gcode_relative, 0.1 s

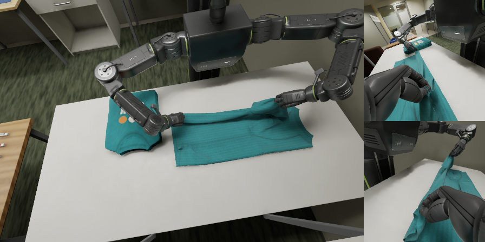R 319 -241 74, -52 0 -86, 1 100 0, 0, tips 15 42 101, 18 51 107, 5 47 106, -10 41 103, -23 42 91. L 372 230 159, -40 0 -92, 1 100 0, 0, tips 10 -43 100, 19 -45 105, 6 -49 107, -11 -41 103, -23 -42 92. Base. Camera 728 -221 815, -45 0 -89, 16 98 -8

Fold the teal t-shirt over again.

T1 G91 G1 X-4.0 Y-0.2 Z1.5 A0.0 B-1.1 C-0.1 S0.0
T2 G91 G1 X-9.4 Y-0.7 Z5.9 A0.3 B-0.9 C1.0 S0.0
